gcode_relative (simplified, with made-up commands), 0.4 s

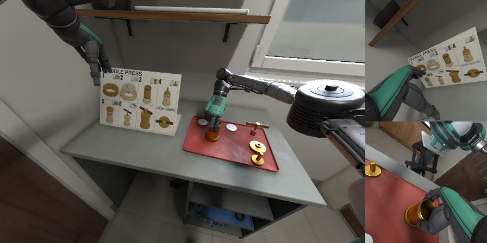R 547 -265 85, 1 1 -100, -81 59 0, 47, tips 14 13 124, 25 76 125, 6 76 125, -10 43 56, -22 42 51. L 588 139 318, 0 0 -100, -100 0 0, 96, tips 15 12 123, 21 -106 124, 4 -106 125, -13 -107 122, -28 -104 102. Base. Camera 160 -18 451, 76 -18 -63, -21 -98 4

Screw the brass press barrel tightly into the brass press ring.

T1 G91 G1 X0.5 Y-0.7 Z0.3 A-0.2 B0.2 C-45.4 S32.8
T1 M100 (thumb) 1.4 1.1 0.1
